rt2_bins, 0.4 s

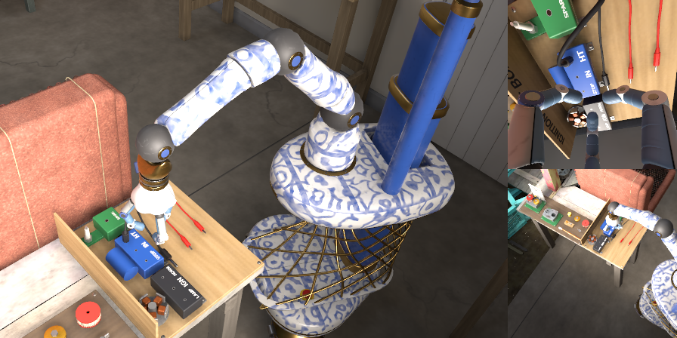R 588 197 831, 5 4 -100, -94 35 -3, 33, tips 0 -25 132, 21 12 132, -21 13 132. Camera 704 959 1787, -29 -66 -70, -95 30 11

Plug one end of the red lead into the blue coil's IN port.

0 86 119 131 144 133 88 196 128 128 128 128 128 128 128 128 128
